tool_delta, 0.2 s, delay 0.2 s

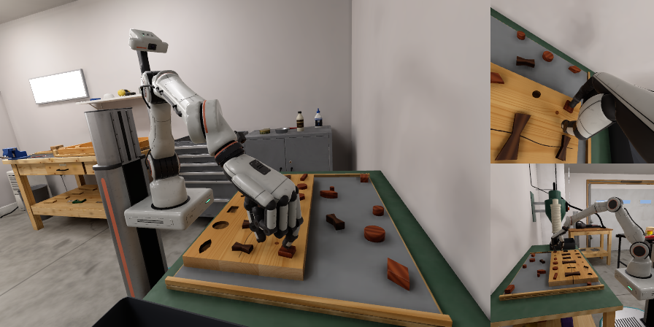R 32 296 485, -3 100 2, 87 3 -48, 21, tips 22 36 177, 21 96 178, 9 61 102, -14 57 93, -30 56 84. Base. Camera 369, -3 25 97, 99 10 0

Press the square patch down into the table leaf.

R502500500501500500501t499498500i500503500m500501503r500499500l500499501
